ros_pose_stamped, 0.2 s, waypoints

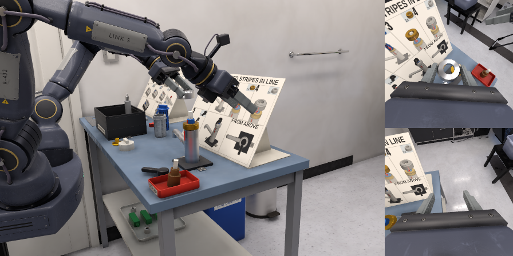R 616 -297 228, 75 13 -65, 17 -99 0, 72. L 534 -27 232, 59 -45 -68, -60 -80 0, 57. Base. Camera 320 -995 377, 23 94 -26, 97 -24 -4
right_pose: {position: {x: 0.6160, y: -0.2974, z: 0.2281}, orientation: {x: -0.904, y: -0.075, z: -0.420, w: 0.035}}
right_gripper: {position: 0.0718}
left_pose: {position: {x: 0.5341, y: -0.0269, z: 0.2320}, orientation: {x: 0.869, y: -0.289, z: 0.380, w: 0.129}}
left_gripper: {position: 0.0567}
base: {forward: 0.0000, left: 0.0000, turn_left: 0.000}

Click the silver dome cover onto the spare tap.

right_pose: {position: {x: 0.6159, y: -0.2977, z: 0.2281}, orientation: {x: -0.904, y: -0.076, z: -0.420, w: 0.035}}
left_pose: {position: {x: 0.5363, y: -0.0645, z: 0.2203}, orientation: {x: 0.865, y: -0.301, z: 0.378, w: 0.134}}
left_gripper: {position: 0.0473}
base: {forward: 0.0000, left: 0.0001, turn_left: 0.000}
